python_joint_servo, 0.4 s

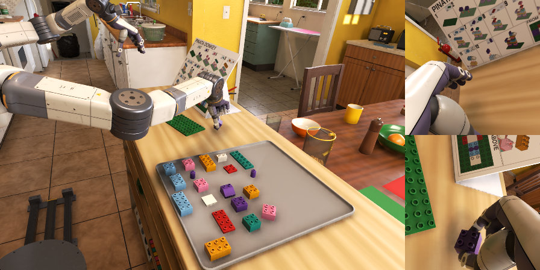R joints 71 45 -68 58 81 -52 -32, 733 -379 34, 14 -18 -97, 81 58 0, 15, tips 15 26 124, 15 67 125, 6 45 63, -10 42 56, -22 42 51. L joints 90 18 -66 88 55 -97 60, 624 32 248, 0 0 -100, -100 0 0, 96, tips 15 12 123, 21 -106 124, 4 -106 125, -13 -107 122, -28 -104 102. Torso joints 705. Camera 29 -944 495, 64 59 -50, 69 -72 4
right.servo_j([1.244, 0.790, -1.184, 1.011, 1.422, -0.902, -0.566])
right.gripper.move(0.015)
right.move_thumb(0.015, 0.026, 0.124)
right.move_index(0.015, 0.067, 0.125)
right.move_middle(0.006, 0.045, 0.063)
right.move_ring(-0.010, 0.042, 0.056)
right.move_little(-0.022, 0.042, 0.051)
left.servo_j([1.576, 0.319, -1.160, 1.534, 0.955, -1.700, 1.047])
left.gripper.move(0.096)
left.move_thumb(0.015, 0.012, 0.123)
left.move_index(0.021, -0.106, 0.124)
left.move_middle(0.004, -0.106, 0.125)
left.move_ring(-0.013, -0.107, 0.122)
left.move_little(-0.028, -0.104, 0.102)
torso.move(0.705)

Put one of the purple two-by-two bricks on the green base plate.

right.servo_j([1.245, 0.762, -1.120, 0.874, 1.545, -1.001, -0.451])
right.gripper.move(0.000)
right.move_thumb(0.016, 0.044, 0.119)
right.move_index(0.017, 0.050, 0.120)
right.move_middle(0.006, 0.044, 0.063)
right.move_ring(-0.011, 0.042, 0.056)
right.move_little(-0.021, 0.041, 0.051)
